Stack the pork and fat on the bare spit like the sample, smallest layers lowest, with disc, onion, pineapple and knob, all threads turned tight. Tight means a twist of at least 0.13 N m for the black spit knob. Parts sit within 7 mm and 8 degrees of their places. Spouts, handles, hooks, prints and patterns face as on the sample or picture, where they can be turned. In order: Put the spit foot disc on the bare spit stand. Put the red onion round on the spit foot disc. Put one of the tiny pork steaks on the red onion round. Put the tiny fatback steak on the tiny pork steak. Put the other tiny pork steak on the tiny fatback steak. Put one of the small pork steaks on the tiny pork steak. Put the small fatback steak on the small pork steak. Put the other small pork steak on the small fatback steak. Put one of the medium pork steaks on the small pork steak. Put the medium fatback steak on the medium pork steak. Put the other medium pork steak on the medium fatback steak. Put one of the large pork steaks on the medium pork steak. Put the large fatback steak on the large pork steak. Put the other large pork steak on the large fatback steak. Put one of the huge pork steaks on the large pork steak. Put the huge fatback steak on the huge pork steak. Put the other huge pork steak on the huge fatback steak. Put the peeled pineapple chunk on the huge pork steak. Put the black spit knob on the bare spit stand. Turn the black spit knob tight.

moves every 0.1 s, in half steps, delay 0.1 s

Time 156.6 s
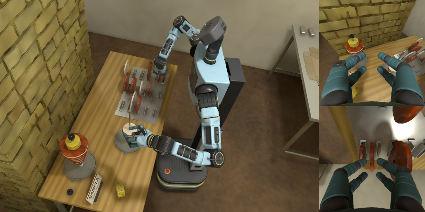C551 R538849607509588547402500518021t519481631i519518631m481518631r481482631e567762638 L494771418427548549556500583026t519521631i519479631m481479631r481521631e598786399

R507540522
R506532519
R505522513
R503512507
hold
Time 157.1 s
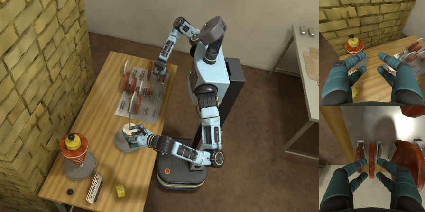C551 R539857611507588548402499517021t519481631i519518631m481518631r481482631e567764638 L494771418427548549556500583026t519521631i519479631m481479631r481521631e598786399

hold
Rt500504500i500495500m500496500r500505500
hold
Ri500495500m500496500r500505500
Rt500504500i500495500m500496500r500505500
Ri500495500m500496500r500505500
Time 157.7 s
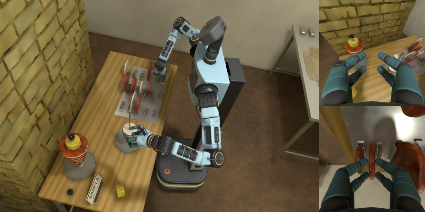C551 R539857611507588548402499517012t519485631i519514631m481514631r481486631e567764638 L494771418427548549556500583026t519521631i519479631m481479631r481521631e598786399

Rt500502501i500500499m500498501r500499500
Rt500503499i500492497m500493498r500507497
R502500501t500508496i500485493m500486493r500515493
Rt500511494i500480490m500481490r500521490
R502494501i500481491m500483491
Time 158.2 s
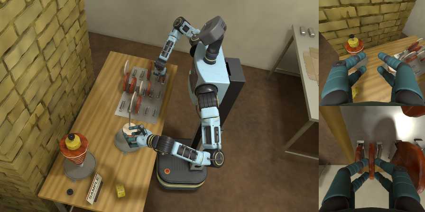C551 R539857611507588548402499517008t519487631i519512631m481512631r481487631e567764638 L494771418427548549556500583026t519521631i519479631m481479631r481521631e598786399

R502486501i500482492r500519491
R503470500i500483492
R503456500
R503442500
R501432498
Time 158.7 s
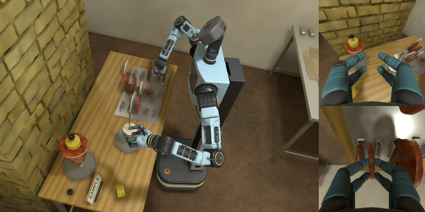C551 R539853611507588547402499517007t519488630i519511630m481511630r481488631e569762639 L494771418427548549556500583026t519521631i519479631m481479631r481521631e598786399

R501434498
R503444500
R502466501
R502482501
hold
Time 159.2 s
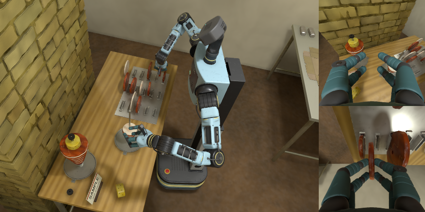C551 R539840611507588547401499517007t519488630i519511630m481511630r481488631e574757641 L494771418427548549556500583026t519521631i519479631m481479631r481521631e598786399

hold
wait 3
R501500498
hold
hold
R503498500
